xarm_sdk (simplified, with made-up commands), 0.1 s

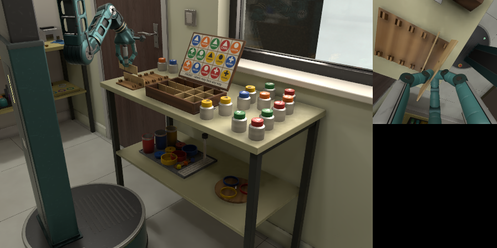R 332 149 96, 0 0 -100, -100 -6 0, 0, tips 0 -11 152, 6 3 151, -6 3 152. Base. Camera -319 -1275 498, 51 75 -42, 82 -57 -1
arm.set_servo_cartesian([331.5, 148.7, 96.3, -179.8, 0.1, -86.8])
arm.set_gripper_position(0)
arm.move_thumb(0.0, -11.0, 152.5)
arm.move_index(5.6, 3.2, 150.9)
arm.move_middle(-5.6, 3.3, 151.7)
base.move(0.0, 0.0, 0.0)

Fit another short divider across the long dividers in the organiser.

arm.set_servo_cartesian([346.4, 108.6, 100.6, -179.9, -0.2, -98.8])
arm.set_gripper_position(129)
arm.move_thumb(0.0, 12.6, 138.0)
arm.move_index(-19.1, -11.5, 130.3)
arm.move_middle(20.4, -11.7, 130.2)
